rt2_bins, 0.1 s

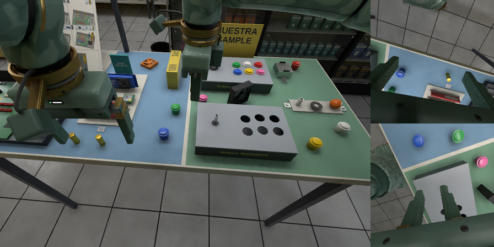R 491 -24 187, 0 0 -100, 98 -18 0, 28. L 350 161 201, 0 0 -100, 0 100 0, 110. Base. Camera 166 1 463, 63 0 -77, 0 -100 0

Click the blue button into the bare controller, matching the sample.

0 128 128 128 128 128 128 189 128 128 128 128 128 128 0 127 131 137
